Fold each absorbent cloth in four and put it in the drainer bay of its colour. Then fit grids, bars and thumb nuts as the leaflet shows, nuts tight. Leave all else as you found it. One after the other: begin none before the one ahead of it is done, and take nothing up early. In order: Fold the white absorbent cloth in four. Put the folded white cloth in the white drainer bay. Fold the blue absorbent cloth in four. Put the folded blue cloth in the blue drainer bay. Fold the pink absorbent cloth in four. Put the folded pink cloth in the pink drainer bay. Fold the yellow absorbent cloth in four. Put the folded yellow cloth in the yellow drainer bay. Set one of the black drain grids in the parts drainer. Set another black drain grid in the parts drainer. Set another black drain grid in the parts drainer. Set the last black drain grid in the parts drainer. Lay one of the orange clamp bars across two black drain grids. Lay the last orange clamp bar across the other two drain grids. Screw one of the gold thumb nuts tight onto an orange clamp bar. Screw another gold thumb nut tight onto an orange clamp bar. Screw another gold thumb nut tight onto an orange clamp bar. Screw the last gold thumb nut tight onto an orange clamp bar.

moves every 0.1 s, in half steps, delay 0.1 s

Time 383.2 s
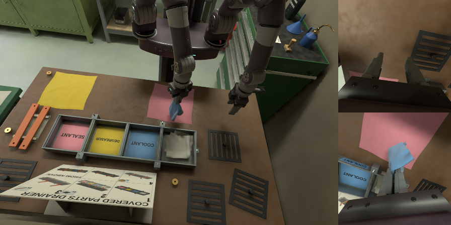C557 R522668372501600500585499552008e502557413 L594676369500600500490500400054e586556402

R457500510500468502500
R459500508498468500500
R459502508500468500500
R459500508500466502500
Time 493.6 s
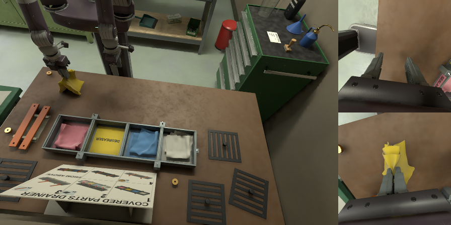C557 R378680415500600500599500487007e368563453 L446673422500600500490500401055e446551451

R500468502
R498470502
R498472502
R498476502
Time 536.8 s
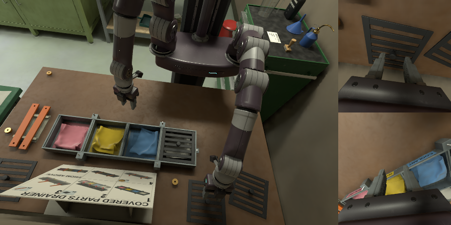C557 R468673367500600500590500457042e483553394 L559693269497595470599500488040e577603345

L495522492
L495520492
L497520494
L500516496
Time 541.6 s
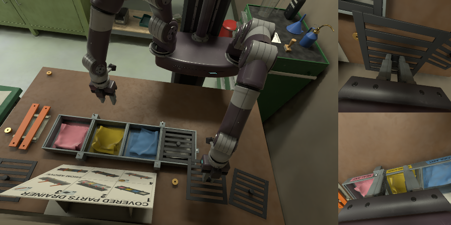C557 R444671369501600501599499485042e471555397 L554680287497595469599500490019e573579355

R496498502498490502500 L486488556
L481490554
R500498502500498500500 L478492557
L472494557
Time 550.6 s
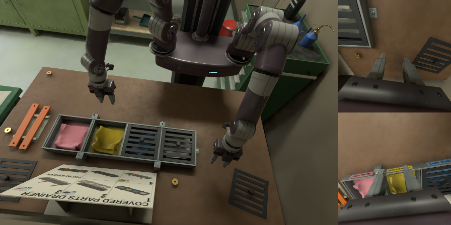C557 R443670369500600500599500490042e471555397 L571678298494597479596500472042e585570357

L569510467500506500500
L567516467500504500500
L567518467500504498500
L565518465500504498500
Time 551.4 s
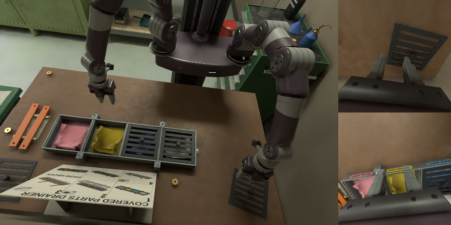C557 R443670369500600500599500490042e471555397 L598686284493598481594500466042e601585347

L553524468498504500500
L534514480
hold
hold
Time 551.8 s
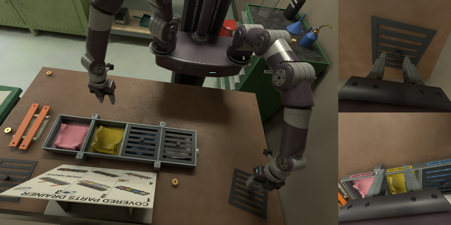C557 R443670369500600500599500490042e471555397 L607690278492598481593500464042e606591345

hold
L500498502
hold
L502504500
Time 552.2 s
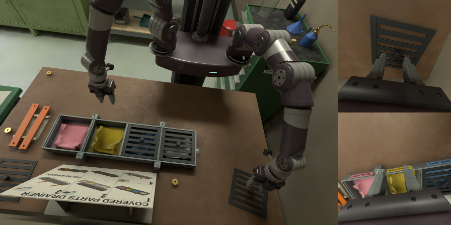C557 R443670369500600500599500490042e471555397 L607690279493598481593500464042e606591345

L504512496
L503520494500500500503
L504522496
L504522496500500500494
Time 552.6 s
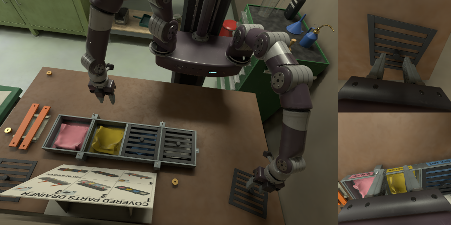C557 R443670369500600500599500490042e471555397 L608694277493598481593500464045e606596344

L505522493
L504522496
L502518498
L500516498
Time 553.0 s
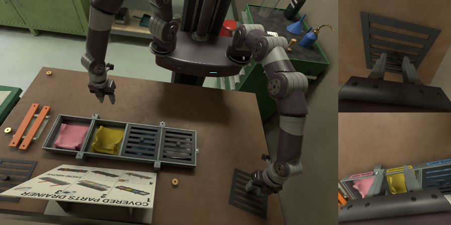C557 R443670369500600500599500490042e471555397 L608698276493598481593500464039e606601343

L500516498
L500512500
L500504500498500500503
hold
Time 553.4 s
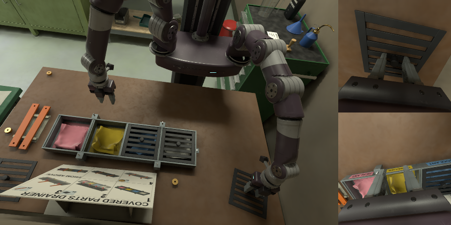C557 R443670369500600500599500490042e471555397 L608702275493598481593500464040e606604343

L500498502500500500495
L500498502500500500487
hold
hold
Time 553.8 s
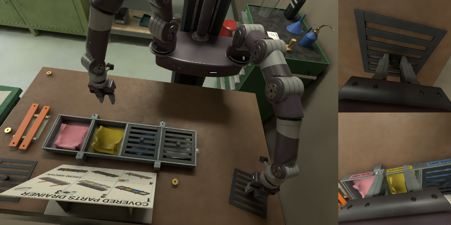C557 R443670369500600500599500490042e471555397 L608702275493598481593500464029e606604343

hold
L500498502500500500491
hold
hold
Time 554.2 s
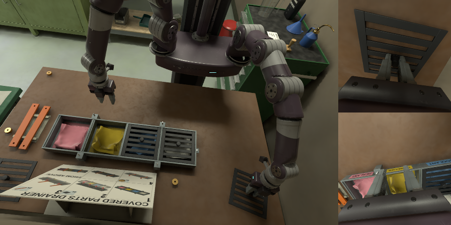C557 R443670369500600500599500490042e471555397 L608702275493598481593500464020e606604343

hold
L502498504500500500491
hold
hold
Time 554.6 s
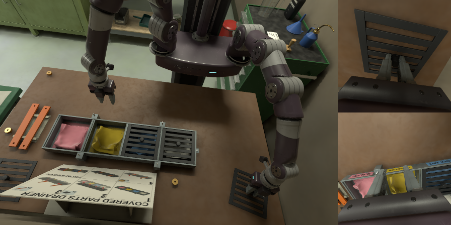C557 R443670369500600500599500490042e471555397 L608702275493598481593500464019e606604343

L500498502
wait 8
L500498502
hold
hold
R525498491 L498484504
R548498481 L499470506
R560498478 L499462508
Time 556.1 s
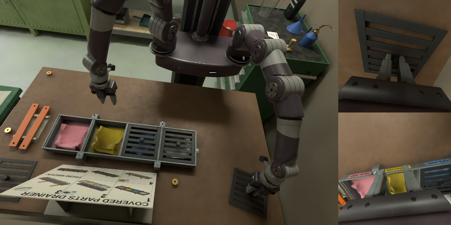C557 R448670367500600501599500490042e473554396 L608699276493598480593500464019e606601343

R558500478 L499464512
R556500480 L499466514
R552500481 L498468516
R548498481 L492468521500498500500
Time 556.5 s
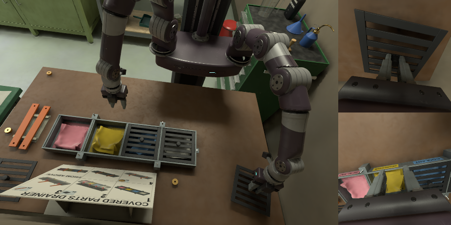C557 R459670363500600501599500490042e480553393 L608693278493598480593500464019e606593345

R547498483 L487468526500494500500
R543498484 L479468534502492500500
R539498486 L474468541502492500500
R535498488 L467468548500492500500
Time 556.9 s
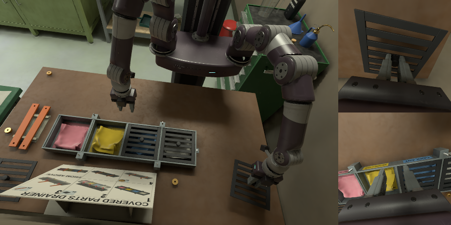C557 R468670359500600501599500490042e485553391 L603686284494598480595500469019e603583348

R529500489 L463470550500492500500
R523500492 L459472552502492500500
R519498494 L457478553502492500500
R516498496 L457482553502492500500
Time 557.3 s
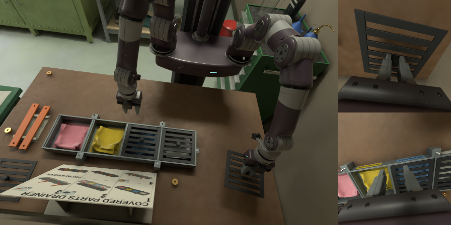C557 R474670357500600501599500490042e487553390 L595681294495598479597499474019e598573354

R510498499 L461486552500492502500
L463490548500492502500
L464494544502492500500
L464494542502494500500
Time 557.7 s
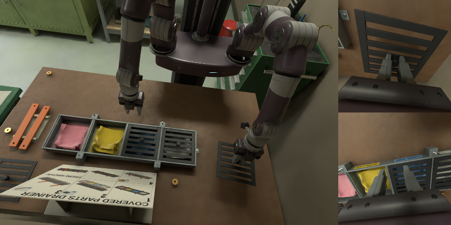C557 R475670356500600501599500490042e488553390 L587679304496598479598499480019e592567359

R500498500 L462494544500494500500
L462496544500494500500
L462496542500494500500
L462496542502492502500
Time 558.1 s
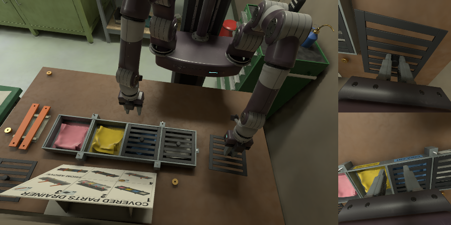C557 R475670356500600501599500490042e488553390 L579678312498598479599499485019e587563363

L462496540500492502500
L462498540500494500500
L464498538500496500500
L478498524
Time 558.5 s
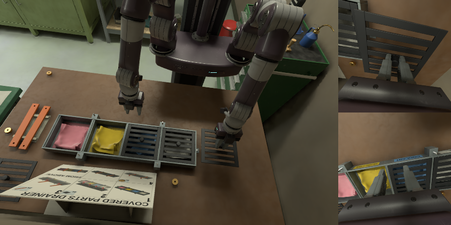C557 R475670356500600501599500490042e488553390 L570678320498598479599499490019e582561367

L493498513502498500500
hold
hold
hold
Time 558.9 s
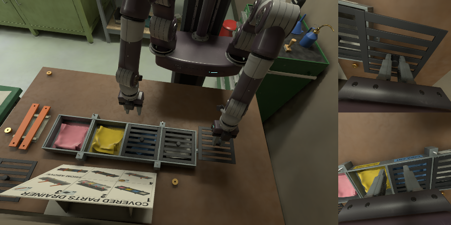C557 R475670356500600501599500490042e488553390 L569678321499598480600499490019e581561368

hold
R500498504
hold
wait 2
B500498500
